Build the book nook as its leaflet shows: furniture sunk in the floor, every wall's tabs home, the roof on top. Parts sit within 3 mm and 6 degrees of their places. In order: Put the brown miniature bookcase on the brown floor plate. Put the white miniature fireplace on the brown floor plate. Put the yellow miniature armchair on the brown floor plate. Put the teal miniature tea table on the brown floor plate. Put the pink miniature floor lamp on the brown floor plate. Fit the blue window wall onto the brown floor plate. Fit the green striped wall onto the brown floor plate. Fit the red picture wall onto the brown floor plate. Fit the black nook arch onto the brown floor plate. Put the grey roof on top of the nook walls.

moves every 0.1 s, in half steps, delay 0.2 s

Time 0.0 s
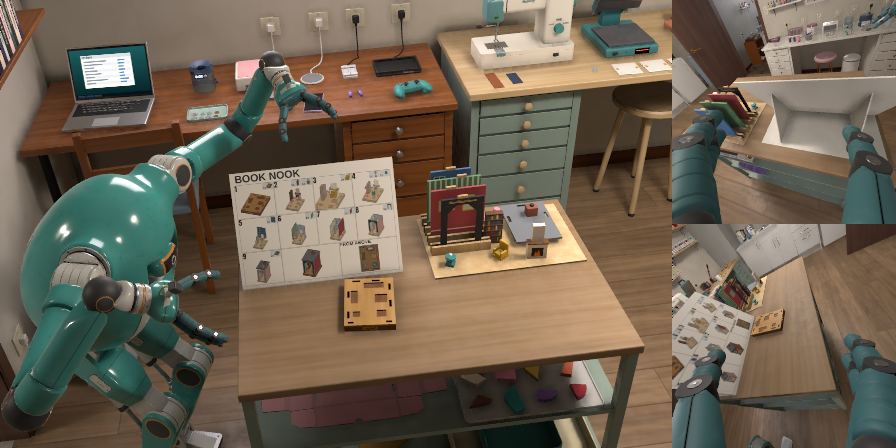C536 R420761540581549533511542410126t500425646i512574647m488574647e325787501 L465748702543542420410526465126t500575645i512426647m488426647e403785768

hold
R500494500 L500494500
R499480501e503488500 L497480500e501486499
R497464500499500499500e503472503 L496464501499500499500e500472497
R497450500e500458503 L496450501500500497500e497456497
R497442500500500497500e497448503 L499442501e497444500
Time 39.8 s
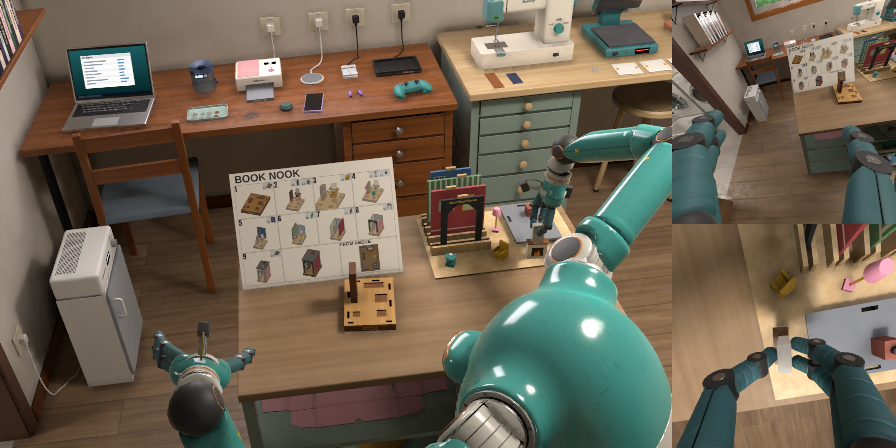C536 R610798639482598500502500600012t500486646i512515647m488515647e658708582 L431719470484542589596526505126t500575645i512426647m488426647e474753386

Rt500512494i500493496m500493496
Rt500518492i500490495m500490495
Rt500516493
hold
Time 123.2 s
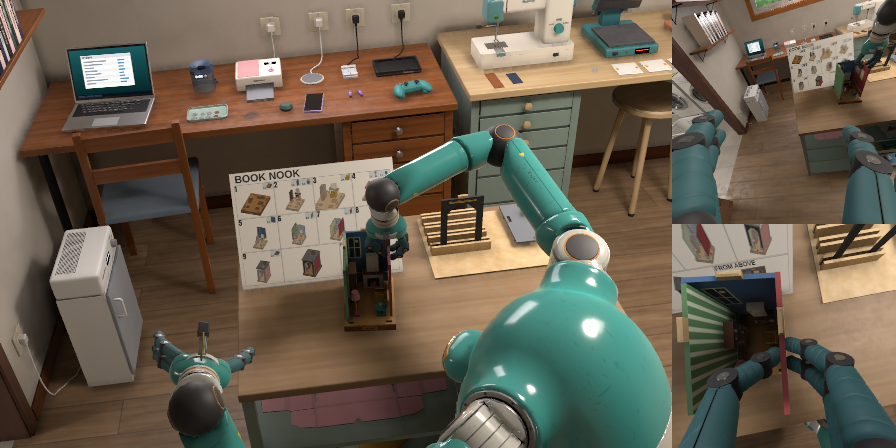C536 R512776596506593537600495496000t500490645i512507646m488507646e575716609 L431719470484542589596526505126t500575645i512426647m488426647e474753385

R499510499
R500506500
R500504500
hold
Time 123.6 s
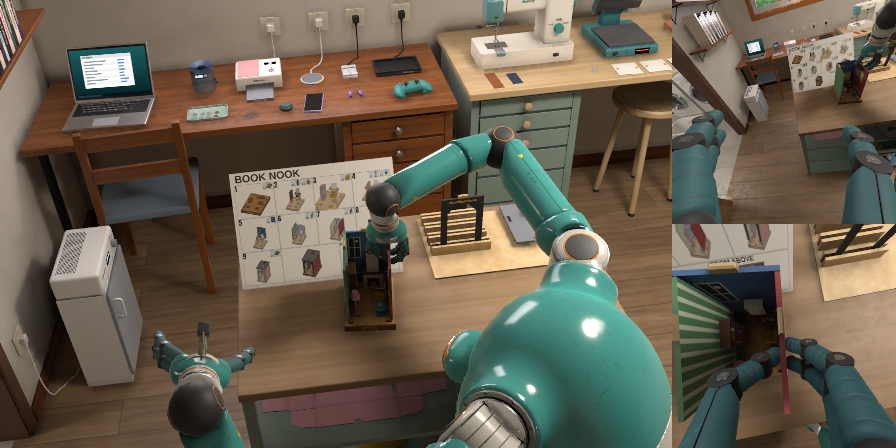C536 R512779596506593537600495496000t500490645i512507646m488507646e575717609 L431719470484542589596526505126t500575645i512426647m488426647e474753385

R500502500
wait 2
Rt500511495i500491496m500492496
Rt500500499i500499500m500499500
Rt500498500i500501500m500501500
Rt500497500i500503500m500502500
Rt500497500i500504500m500504500
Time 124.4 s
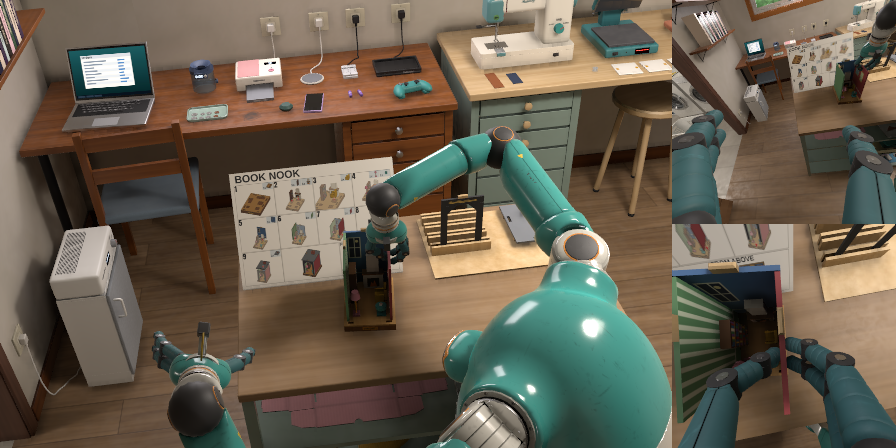C536 R512779596506593537600495496002t500489645i512508647m488508646e575717609 L431720470484542589596526504126t500575645i512426647m488426647e474753385

Rt500495500i500508500m500507500
R500500500
hold
Ri500502500
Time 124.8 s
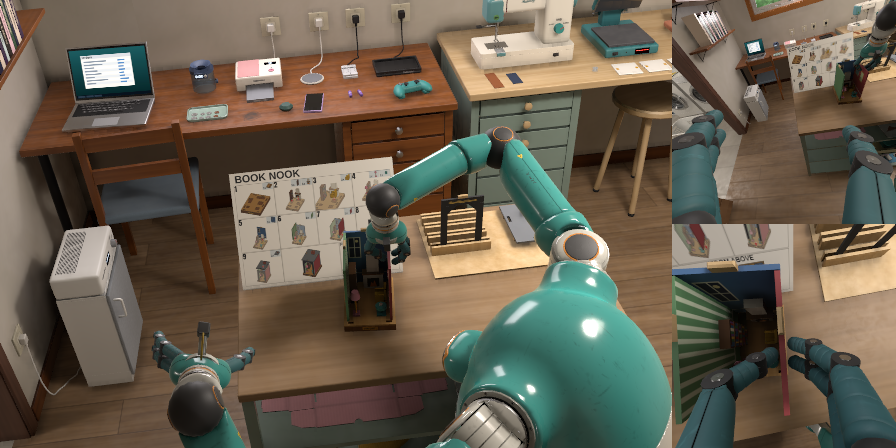C536 R512779596506593537600495497012t500484645i512513647m488513646e575717609 L431719470484542589596526505126t500575645i512426647m488426647e474753385

Rm500501500
Rt500500501
hold
R500498500
hold
R500494497
R499490496
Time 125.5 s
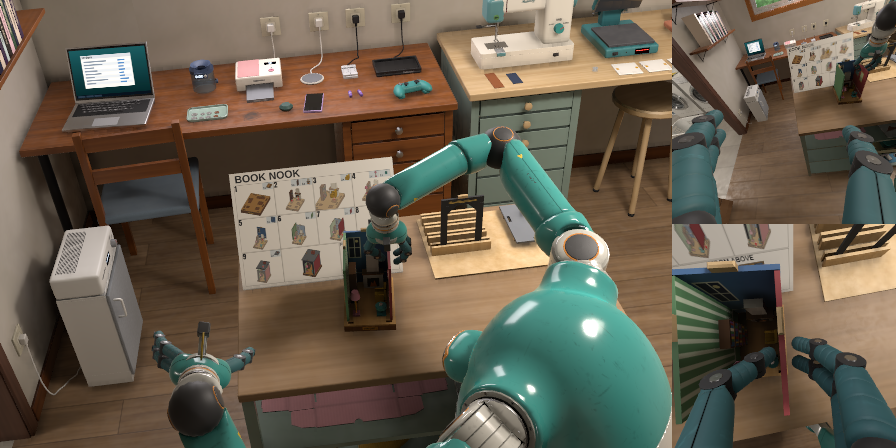C536 R512779596506593537600495497017t500482646i512517647m488516647e575717609 L431719470484542589596526505126t500575645i512426647m488426647e474753385

R499478493
R500466489500502500500
R503460492497506500500
R506462503493514501500
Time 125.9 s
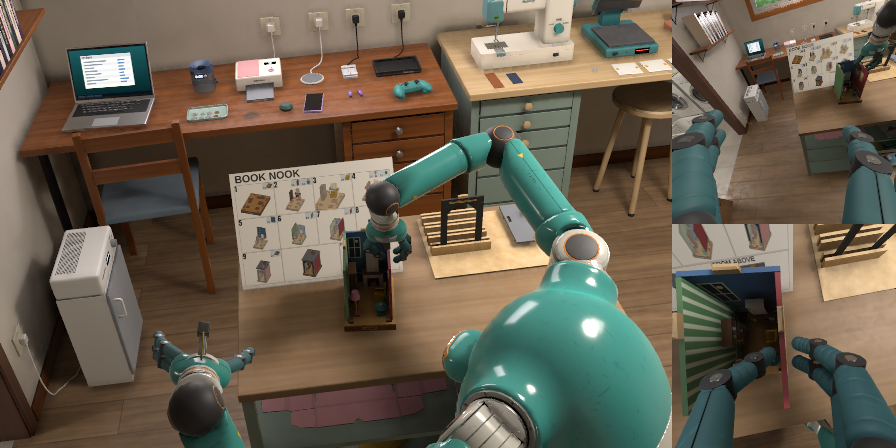C536 R512777595506593537600495497017t500482646i512517647m488516647e575716609 L431719470484542589596526505126t500575645i512426647m488426647e474753385

R513466518489522502500
R521470529484530504500
R531478540483534505500
R539486546484534506500e555496512
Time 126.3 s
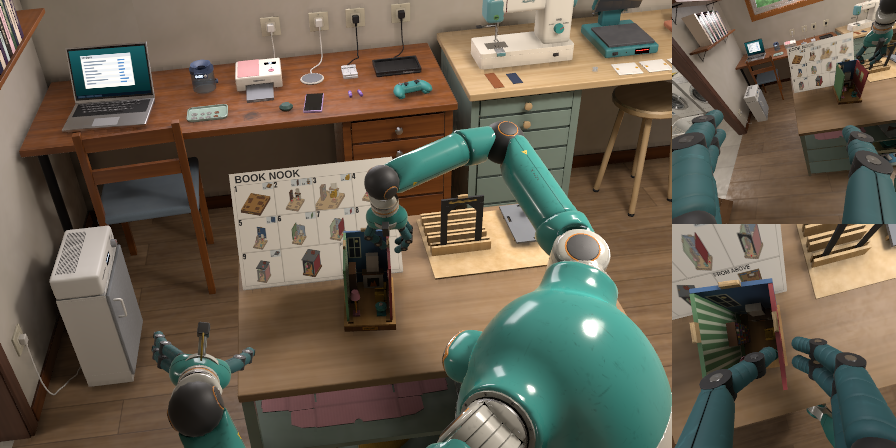C536 R514769595508594532599496487017t500482646i512517647m488516647e577713608 L431719470484542589596526505126t500575645i512426647m488426647e474753385

R546492550484532506500e563498513
R550496552485532508500e569506513
R554500553485534508500e572508510
R556500552487534509500
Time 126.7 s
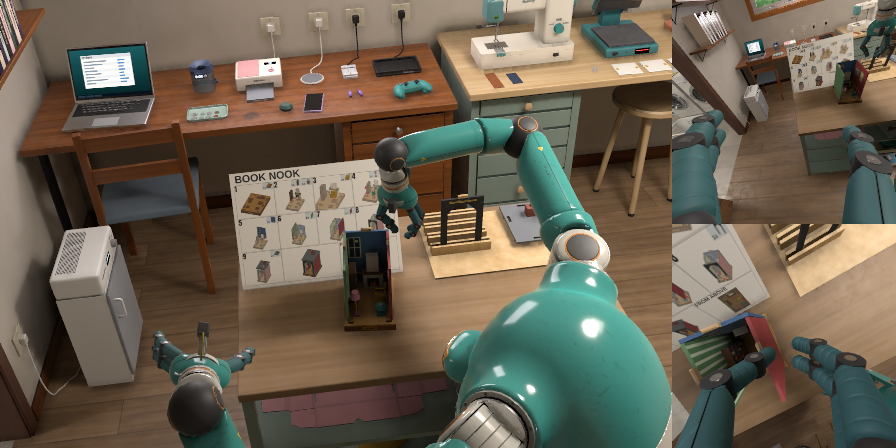C536 R521765604510598518593497463017t500482646i512517647m488516647e589713611 L431720470484542590596526505126t500575645i512426647m488426647e474753385

R556500552487532509500
R556500552487532512500
R556500552487534512500
R556500552488534511500
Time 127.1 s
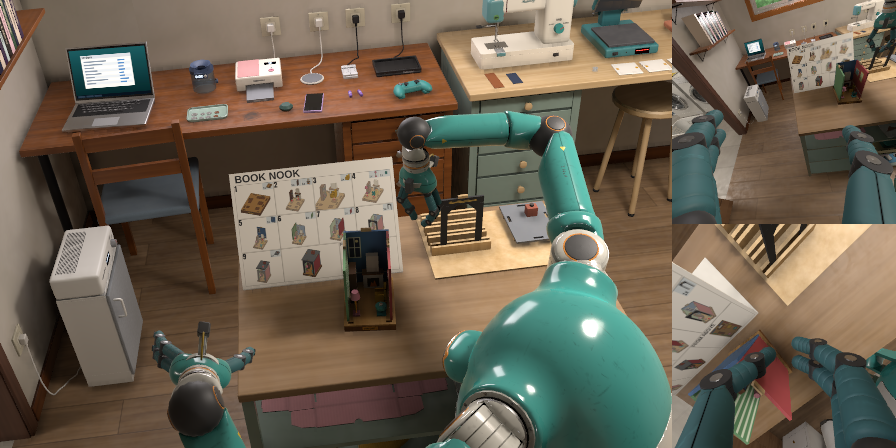C536 R533765615506600505581498442017t500482646i512517647m488516647e604715612 L431719470484542590596526504126t500575645i512426647m488426647e474753385

R554500551490532512500
R552502548491532514500
R549500547492534515500
R546502544492534515500
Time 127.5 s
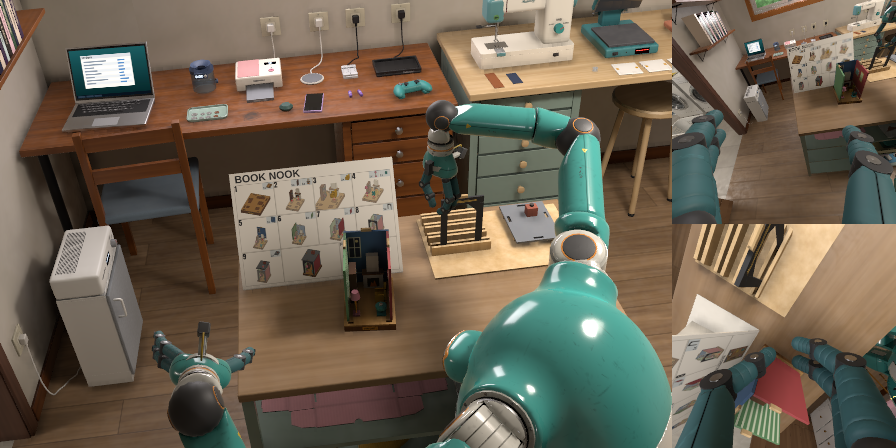C536 R545765626497600496564498424017t500482646i512517647m488516647e619716611 L431719470484542590596526504126t500575645i512426647m488426647e474753385

R546502544492534515500
R546502544494534517500
R546500544496534517500
R546502544496534517500
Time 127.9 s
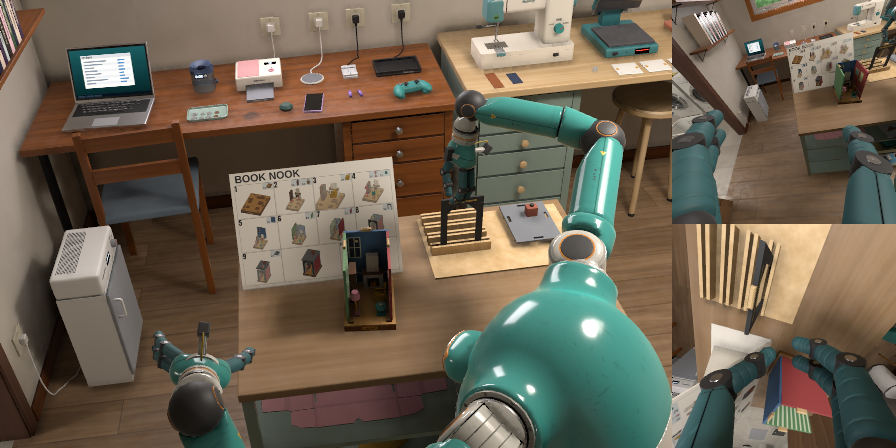C536 R555766636484598492543500410017t500482646i512517647m488516647e631717607 L431719470484542590596526504126t500575645i512426647m488426647e474753385

R539506540498530515500
R530510532498524513500
R517514522500518508500
R507516510
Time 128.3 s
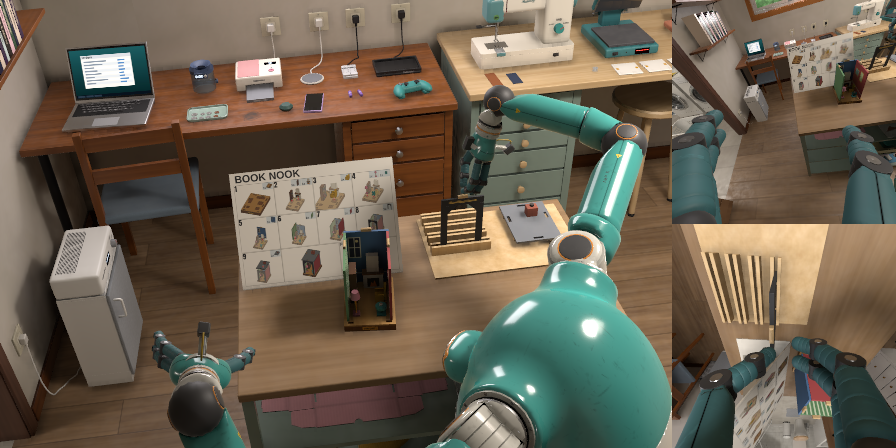C536 R564766645470595495519501402017t500482646i512517647m488516647e641716602 L431719470484542590596526504126t500575645i512426647m488426647e474753385

R499512501
R497506500500500500500
R500502500
hold
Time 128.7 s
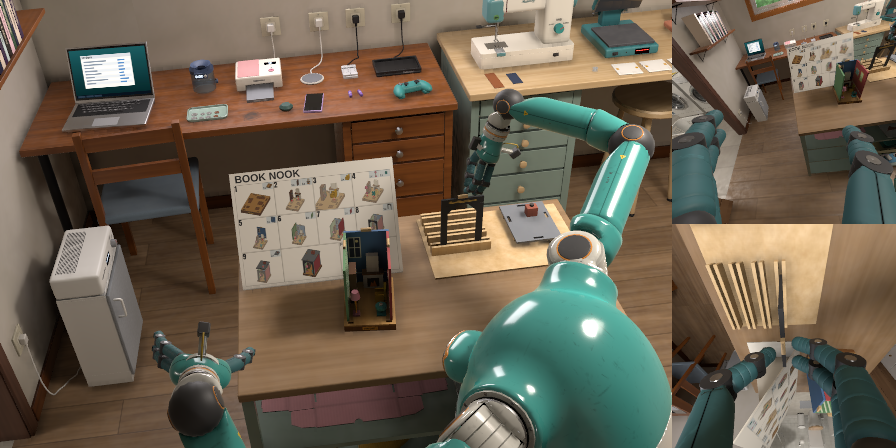C536 R566769648466594497512501401017t500482646i512517647m488516647e643716601 L431719470484542589596526505126t500575645i512426647m488426647e474753385

hold
hold
R496508501
R493516501
R489526500
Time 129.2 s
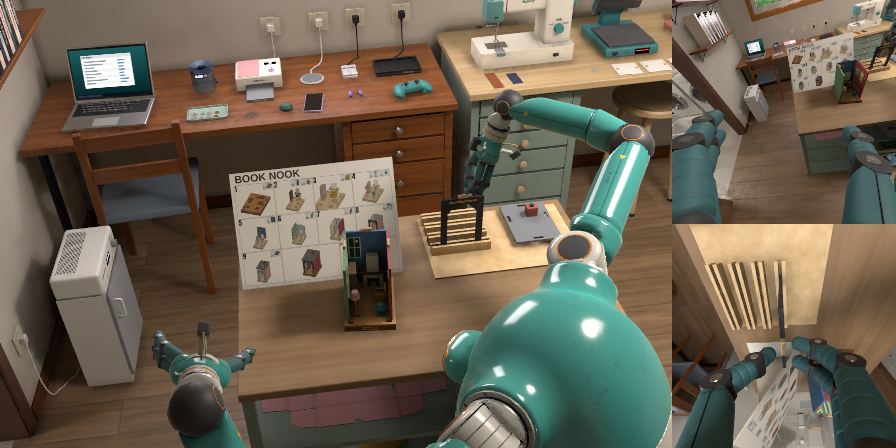C536 R566769648466594497511501401017t500482646i512517647m488516647e643716601 L431719470484542589596526505126t500575645i512426647m488426647e474753385

R489530500500502500500
R489530500
R490526501
R492520500
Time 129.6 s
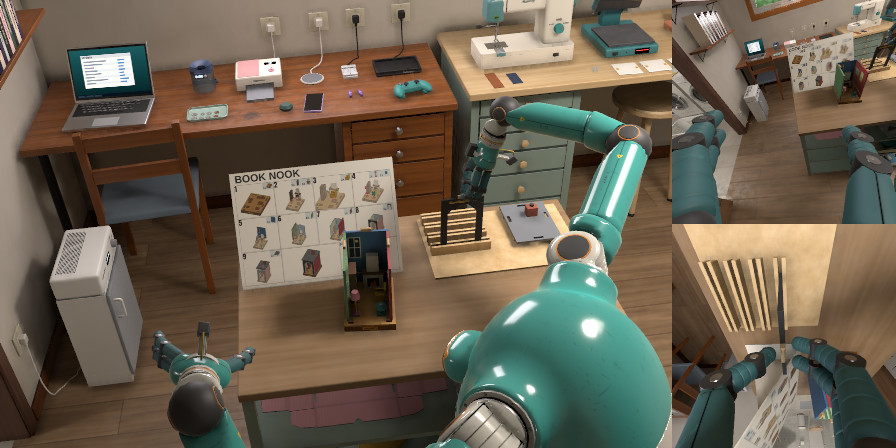C536 R564774648466594497511501401017t500482646i512517647m488516647e642717602 L431719470484542589596526505126t500575645i512426647m488426647e474753385

R494514500
hold
R500502500
Rt500505500i500495500m500496500
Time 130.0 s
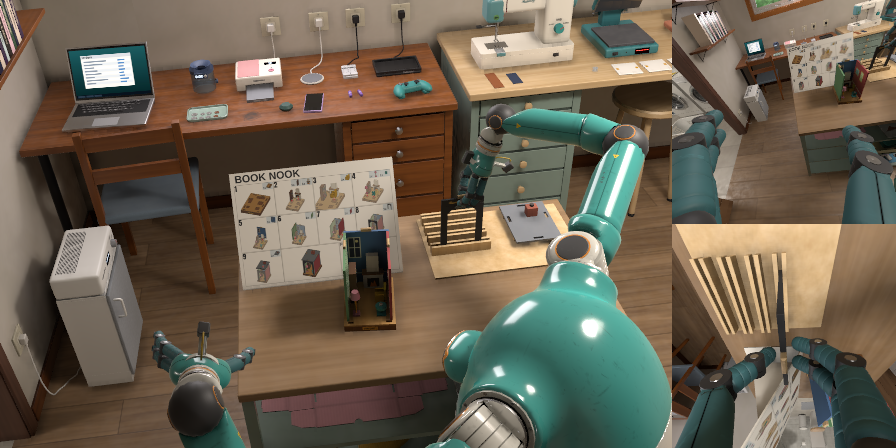C536 R562779648466594497511501401017t500482646i512517647m488516647e640717602 L431719470484542589596526505126t500575645i512426647m488426647e474753385

Rt500506500m500495500
Rt500506500i500495500
Rt500506500i500494500m500495500
Rt500506500i500495500m500495500
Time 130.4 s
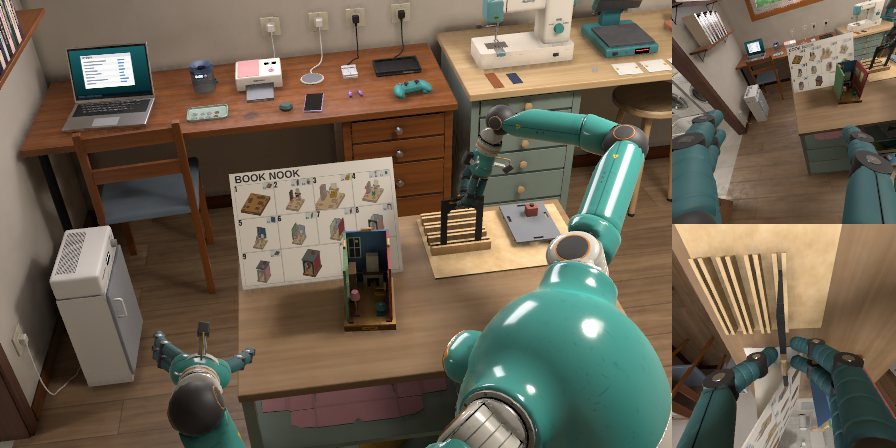C536 R562779648466594497511501401011t500486646i512514647m488514647e640717602 L431719470484542589596526505126t500575645i512426647m488426647e474753385

Rt500504500i500494500m500495500
Rt500505497i500496498m500497498
Rt500514492i500489494m500490495
Rt500522487i500484491m500485492
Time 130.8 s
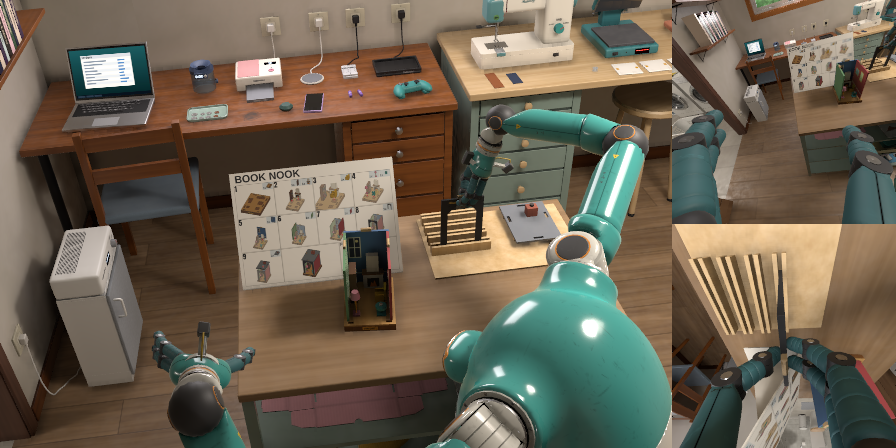C536 R562779648466594497511501401002t500490646i512509647m488510647e640717602 L431719470484542589596526505126t500575645i512426647m488426647e474753385

Rt500523487i500482491m500483492
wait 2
R500494500
R499482499
R500462497
R500446494
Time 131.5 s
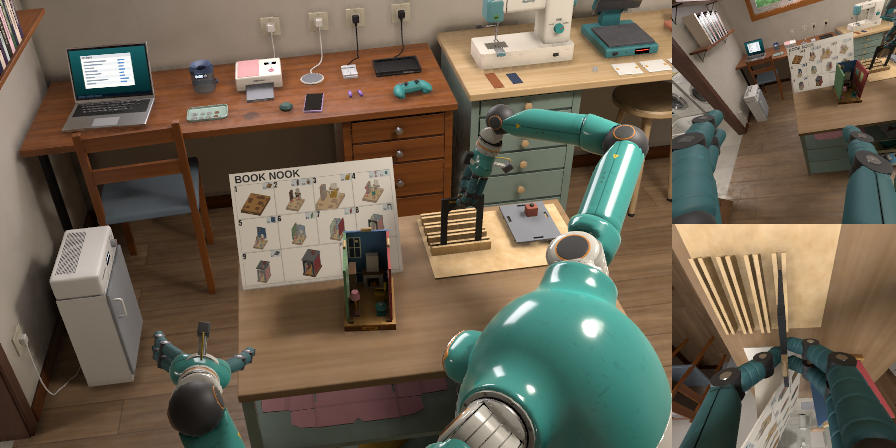C536 R562778648466594497511501401000t500492645i512509646m488509646e640717602 L431719470484542589596526505126t500575645i512426647m488426647e474753385

R496442484
R492448467
R481468438
R471486415
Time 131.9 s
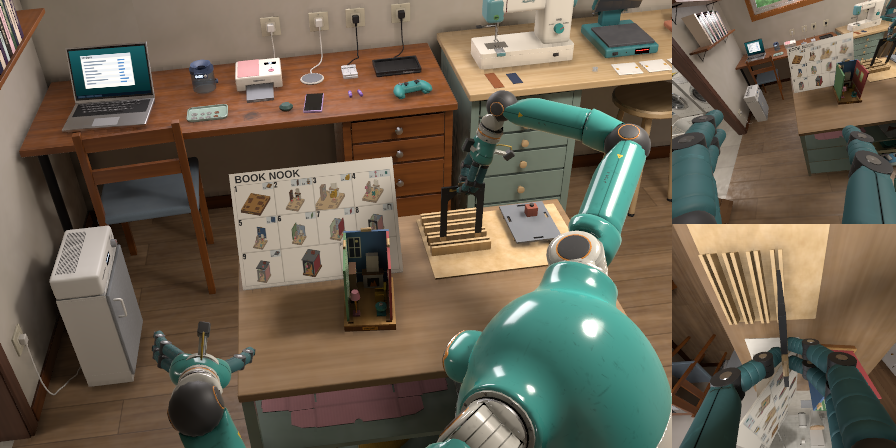C536 R562767646466594498510501401000t500492645i512509646m488509646e641716602 L431719470484542589596526505126t500575645i512426647m488426647e474753385

R466498401497500500500e515504492
R466502395497502500500
R462504394
R462506394497502500500
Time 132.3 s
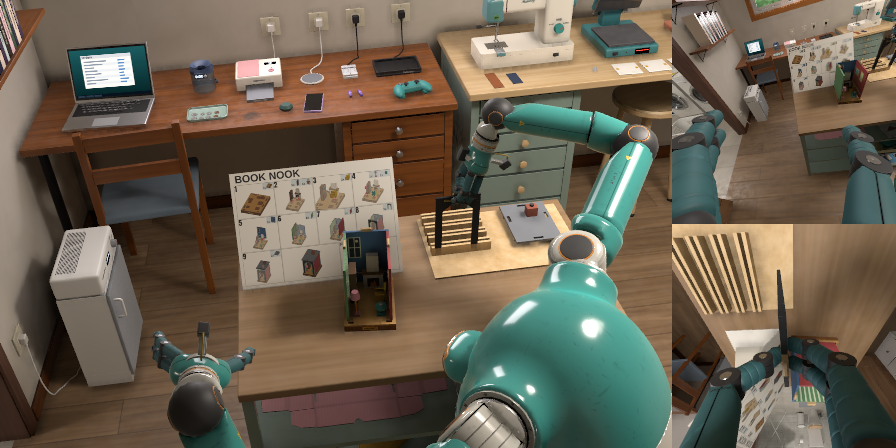C536 R556764627466594498510501401000t500492645i512509646m488509646e644716600 L431720470484542589596526504126t500575645i512426647m488426647e474753385

R456506396
R452506400496502501500
R448508404496504501500
R446508406494506500500
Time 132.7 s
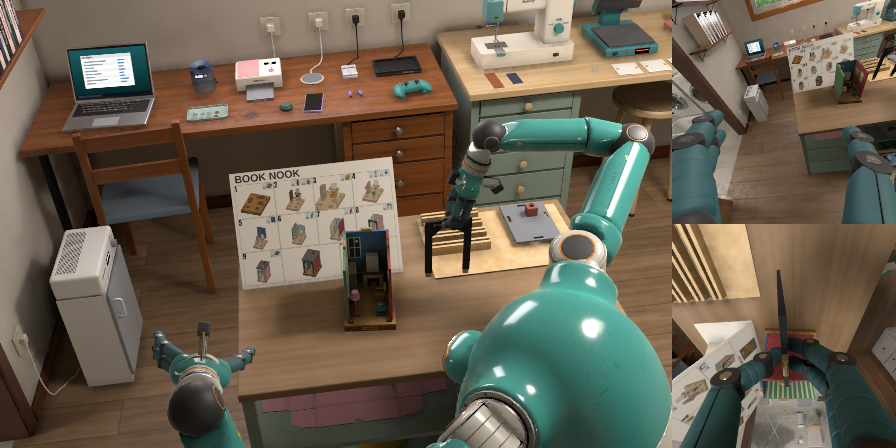C536 R547765604466594498508501400000t500492645i512509646m488509646e642716601 L431719470484542589596526505126t500575645i512426647m488426647e474753385

R443506406494506500500
R440506408496506501500e412488529
R434506419497504500500e400486527
R429504437497504500500
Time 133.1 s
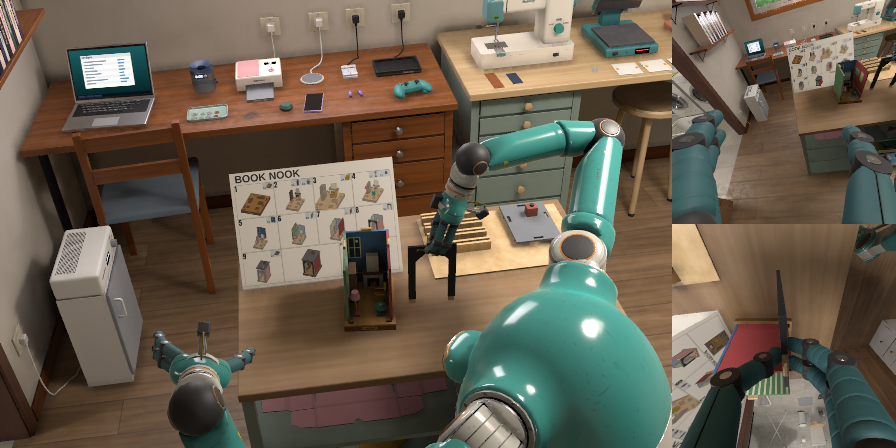C536 R535767584466594496504498400000t500492645i512509646m488509646e629715607 L431719470484542589596526505126t500575645i512426647m488426647e474753385

R415508469
R402504497499502501500
R399504514497502500500
R406506521499502501500
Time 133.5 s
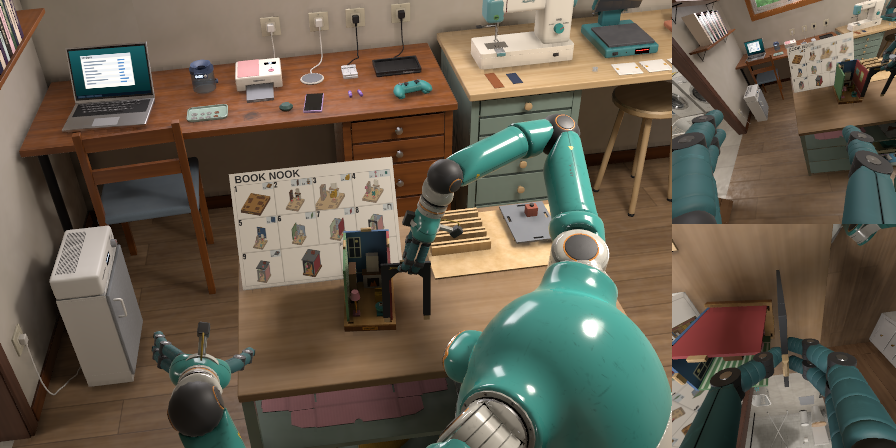C536 R518768573466594496502497400000t500492645i512509646m488509646e606713612 L431719470484542589596526505126t500575645i512426647m488426647e474753385

R430516524
R458522525
R482522522
R497516514
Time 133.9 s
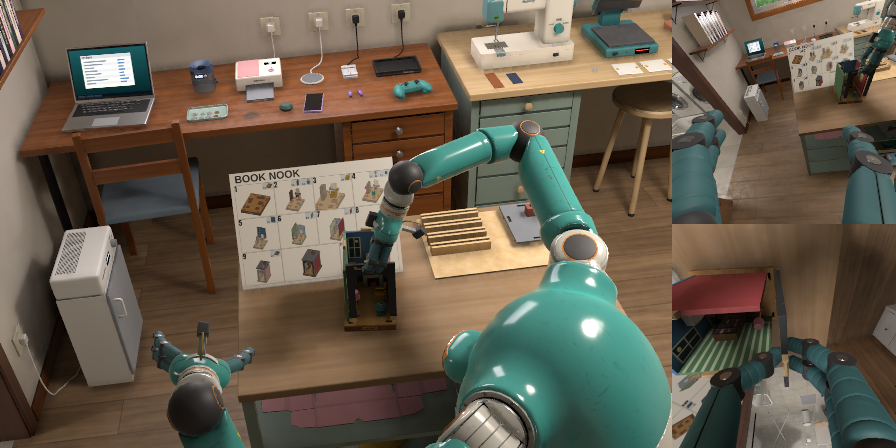C536 R500771577466594496501496400000t500492645i512509646m488509646e589716612 L430720470484542589596526505126t500575645i512426647m488426647e474753385

R501508507
hold
R500500500
hold
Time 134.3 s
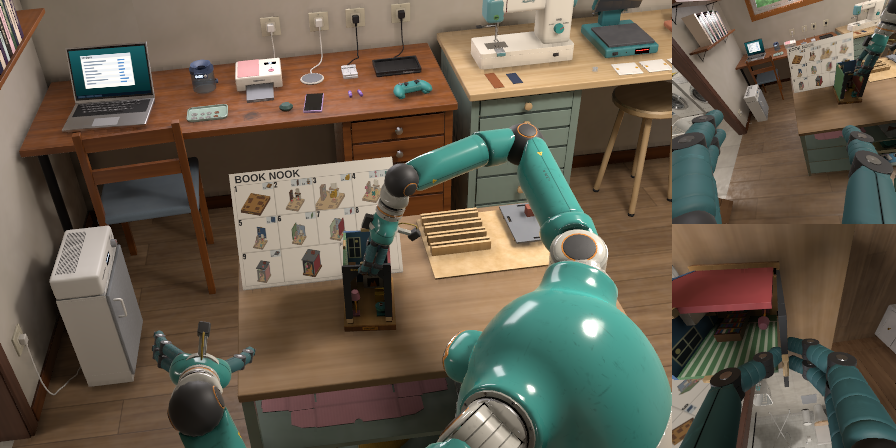C536 R499774580466594496501496400000t500492645i512509646m488509646e588718613 L431719470484542589596527505126t500575645i512426647m488426647e474753385

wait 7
R500504506500502500500
R501506510500504500500
R502508509
R503506503
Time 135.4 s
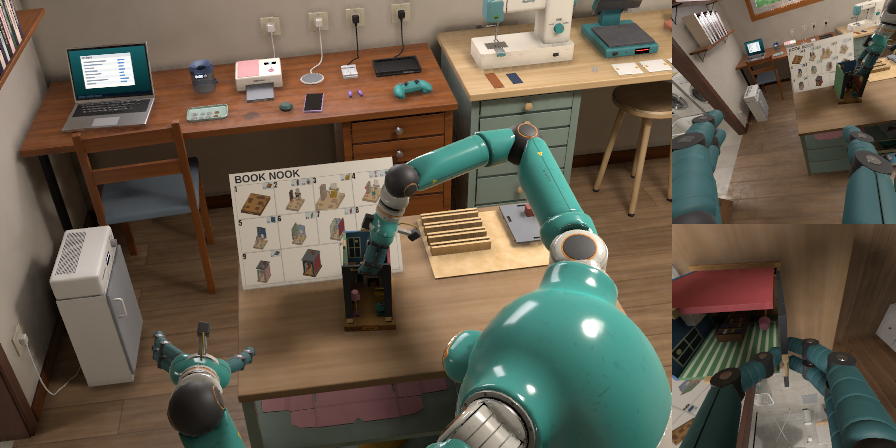C536 R499774581466594496500496400000t500492645i512509646m488509646e588718613 L431719470484542589596526505126t500575645i512426647m488426647e474753385

R500508500e501494499
R499508499e499496499
R500508500
R501512499
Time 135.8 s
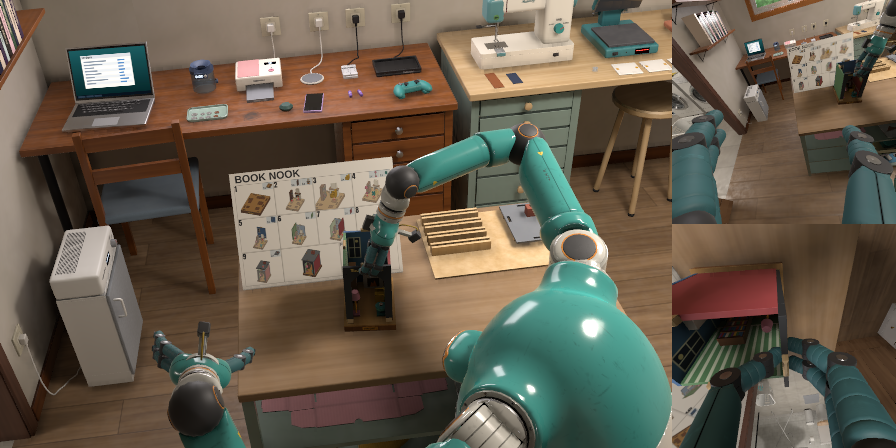C536 R499776582466594497499496400000t500492645i512509646m488509646e589718613 L431719470484542589596527505126t500575645i512426647m488426647e474753385

R500512500
R500512500
R500512500
R500508500
